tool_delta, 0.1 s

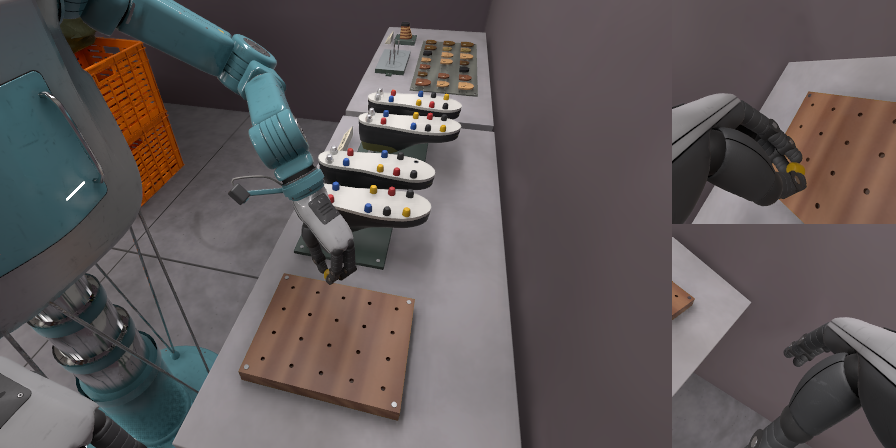R -199 346 96, 0 100 0, 94 0 -34, 96, tips 15 -12 123, 21 106 124, 4 106 125. L -18 476 400, 0 100 0, -74 0 67, 8, tips 15 -34 124, 24 -57 126, 7 -56 126. Base. Camera 586, -1 68 73, 100 1 0

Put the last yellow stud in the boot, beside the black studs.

R500500500500500500500 L448510482500500491492t501492498i499504499m500504498 B500500500
